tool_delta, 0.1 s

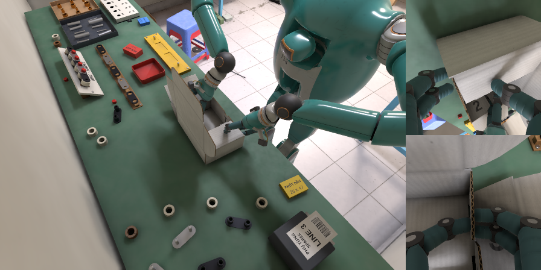R -58 711 617, -55 81 -20, -45 -8 89, 0, tips 0 -9 129, 12 6 131, -12 5 131. L 104 678 492, -53 81 25, -83 -44 -33, 52, tips 0 32 140, 12 -40 146, -12 -35 145. Base. Camera 751, 0 82 57, 100 1 0

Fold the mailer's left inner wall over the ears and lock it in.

R497499503500499499500t500518484i500487494m500485489 L502500501500500500509t500506500i500499500m500496499 B500500500
